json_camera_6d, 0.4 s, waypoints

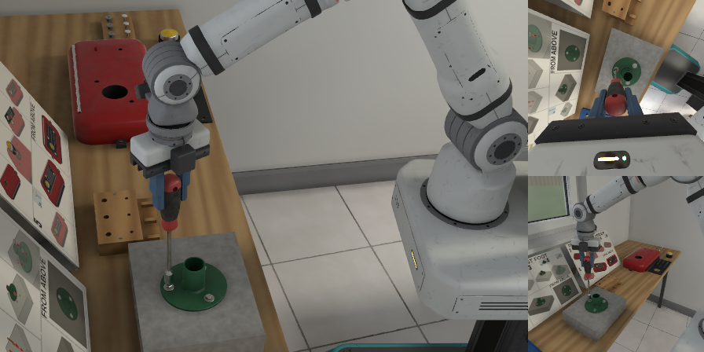R -147 31 1200, -9 77 63, 79 -33 52, 31. Base. Camera 1065, 7 -78 -63
{"arm": {"position": [-0.147, 0.031, 1.200], "rotation": [-0.607, -0.541, 0.582, 0.790, -0.330, 0.517], "gripper": 0.031}, "base": [0.000, 0.000, 0.000]}

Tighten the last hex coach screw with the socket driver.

{"arm": {"position": [-0.146, 0.031, 1.200], "rotation": [-0.993, -0.025, -0.114, -0.073, -0.632, 0.772], "gripper": 0.000}, "base": [0.000, 0.000, 0.000]}
